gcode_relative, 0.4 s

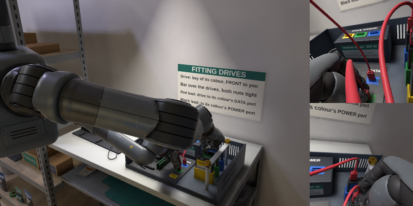R 654 -155 127, 1 37 -93, 99 -14 -4, 0, tips 16 41 123, 24 57 127, 6 44 120, -14 43 56. L 567 -88 43, 32 -16 -93, -56 -83 -5, 0, tips 16 -43 121, 24 -58 127, 6 -45 121, -14 -43 57. Base. Camera 9 -790 636, 51 79 -34, 83 -55 -3

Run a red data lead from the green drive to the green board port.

T1 G91 G1 X1.0 Y-2.8 Z2.7 A-0.1 B0.2 C0.0 S0.0
T1 M100 (thumb) -3.5 -23.9 10.0
T1 M100 (index) 1.6 19.2 5.8
T1 M100 (middle) 0.0 7.5 3.2
T2 G91 G1 X-1.5 Y3.8 Z3.0 A0.0 B0.0 C0.0 S20.8
T2 M100 (thumb) -4.6 47.7 19.3
T2 M100 (index) 3.2 -33.6 9.5
T2 M100 (middle) 0.0 -28.1 9.5
T2 M100 (ring) 0.1 2.5 7.7
